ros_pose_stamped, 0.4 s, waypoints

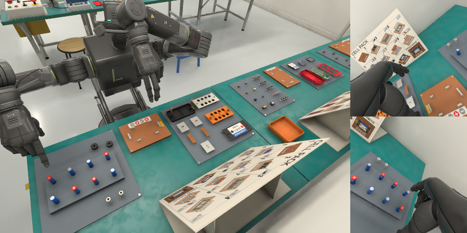R 524 -381 147, 0 0 -100, 100 0 0, 72, tips 15 -12 123, 15 106 124, 6 44 75, -10 41 66, -22 39 60. L 503 -38 230, 0 0 -100, -100 0 0, 96, tips 15 12 123, 23 -106 124, 6 -106 125, -10 -40 67, -21 -39 60. Base. Camera 960 -217 639, -55 37 -75, 50 86 5
right_pose: {position: {x: 0.5238, y: -0.3813, z: 0.1473}, orientation: {x: -0.707, y: -0.707, z: -0.002, w: 0.001}}
right_gripper: {position: 0.0720}
right_thumb: {thumb_x: 0.0151, thumb_y: -0.0123, thumb_z: 0.1230}
right_index: {index_x: 0.0153, index_y: 0.1056, index_z: 0.1237}
right_middle: {middle_x: 0.0057, middle_y: 0.0438, middle_z: 0.0746}
right_ring: {ring_x: -0.0098, ring_y: 0.0405, ring_z: 0.0664}
right_little: {little_x: -0.0215, little_y: 0.0387, little_z: 0.0602}
left_pose: {position: {x: 0.5026, y: -0.0385, z: 0.2297}, orientation: {x: 0.708, y: -0.706, z: -0.001, w: 0.001}}
left_gripper: {position: 0.0960}
left_thumb: {thumb_x: 0.0151, thumb_y: 0.0123, thumb_z: 0.1230}
left_index: {index_x: 0.0232, index_y: -0.1055, index_z: 0.1243}
left_middle: {middle_x: 0.0059, middle_y: -0.1062, middle_z: 0.1253}
left_ring: {ring_x: -0.0096, ring_y: -0.0397, ring_z: 0.0665}
left_little: {little_x: -0.0213, little_y: -0.0385, little_z: 0.0603}
base: {forward: 0.0000, left: 0.0000, turn_left: 0.000}

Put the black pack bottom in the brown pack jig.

right_pose: {position: {x: 0.5239, y: -0.3818, z: 0.1473}, orientation: {x: -0.707, y: -0.707, z: -0.002, w: 0.001}}
right_gripper: {position: 0.0719}
right_thumb: {thumb_x: 0.0149, thumb_y: -0.0120, thumb_z: 0.1231}
right_index: {index_x: 0.0154, index_y: 0.1057, index_z: 0.1241}
right_middle: {middle_x: 0.0060, middle_y: 0.0435, middle_z: 0.0753}
right_ring: {ring_x: -0.0099, ring_y: 0.0407, ring_z: 0.0663}
right_little: {little_x: -0.0213, little_y: 0.0387, little_z: 0.0601}
left_pose: {position: {x: 0.5004, y: -0.0166, z: 0.2106}, orientation: {x: 0.708, y: -0.706, z: -0.001, w: 0.001}}
left_gripper: {position: 0.0842}
left_thumb: {thumb_x: 0.0151, thumb_y: 0.0023, thumb_z: 0.1240}
left_index: {index_x: 0.0232, index_y: -0.0915, index_z: 0.1253}
left_middle: {middle_x: 0.0059, middle_y: -0.0952, middle_z: 0.1253}
left_ring: {ring_x: -0.0097, ring_y: -0.0397, ring_z: 0.0671}
left_little: {little_x: -0.0211, little_y: -0.0385, little_z: 0.0602}
base: {forward: 0.0001, left: -0.0001, turn_left: 0.000}
